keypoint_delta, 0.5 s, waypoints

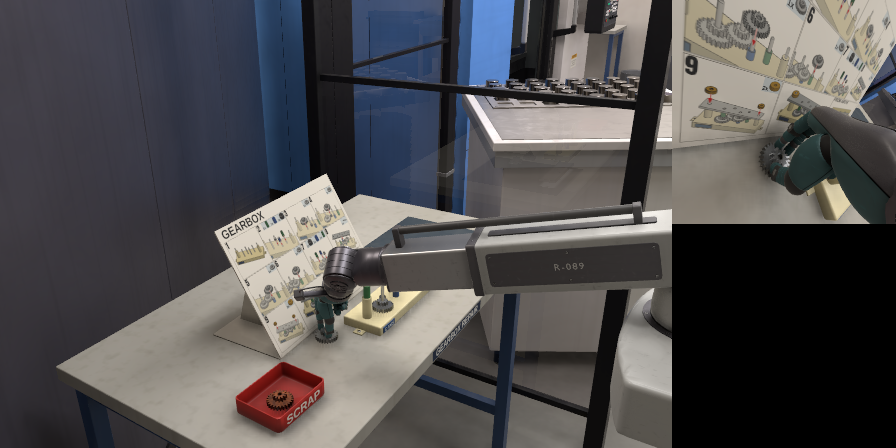R -46 755 1185, 0 100 0, -23 0 97, 19, tips 15 30 121, 24 64 123, 6 64 122, -8 28 67, -17 30 59. Base. Camera 778, -1 39 92, 100 3 0

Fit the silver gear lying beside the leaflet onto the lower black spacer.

R500492501497500513504500485t500512496i499493498m500494498r500501495l500501498
